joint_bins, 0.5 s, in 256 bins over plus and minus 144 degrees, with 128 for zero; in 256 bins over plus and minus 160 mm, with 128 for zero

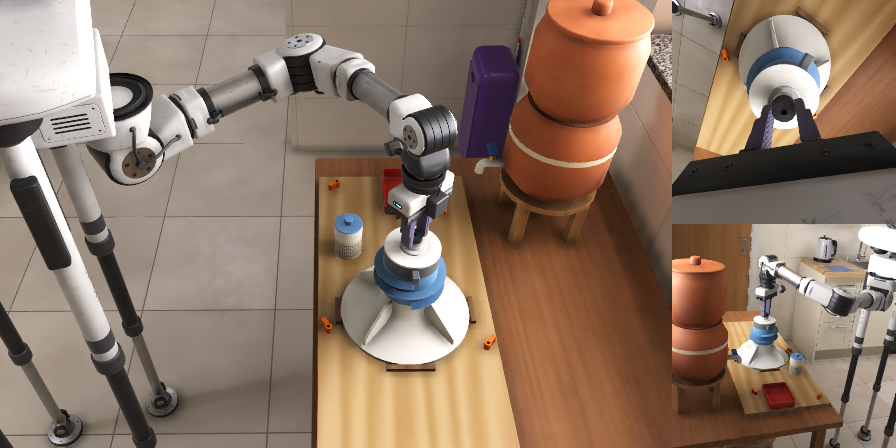R joints -21 97 78 98 81 101 164, 688 -245 240, -1 0 -100, 89 45 -1, 29. Torso joints 623. Camera 325 -967 1078, 20 67 -72, 96 -29 1

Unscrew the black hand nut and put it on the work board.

128 130 130 128 126 126 90 46 128
